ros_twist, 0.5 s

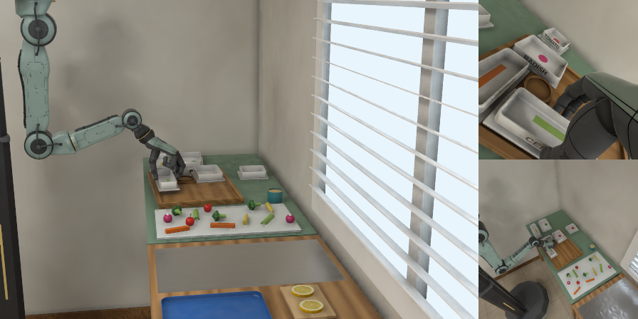R 504 -75 60, 0 -2 -100, 97 -22 1, 57, tips 20 17 149, 31 93 150, 8 93 150, -14 52 67. Base. Camera -306 -2372 743, 43 87 -25, 90 -44 0

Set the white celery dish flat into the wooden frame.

twist: {linear: {x: -0.006, y: 0.002, z: -0.023}, angular: {x: 0.00, y: 0.00, z: 0.00}}
gripper: {position: 0.042}
thumb: {thumb_x: 0.000, thumb_y: 0.000, thumb_z: 0.000}
index: {index_x: 0.000, index_y: 0.000, index_z: 0.000}
middle: {middle_x: 0.000, middle_y: 0.000, middle_z: 0.000}
ring: {ring_x: 0.000, ring_y: 0.000, ring_z: 0.000}
cmd_vel: {linear: {x: 0.000, y: 0.000}, angular: {z: 0.000}}
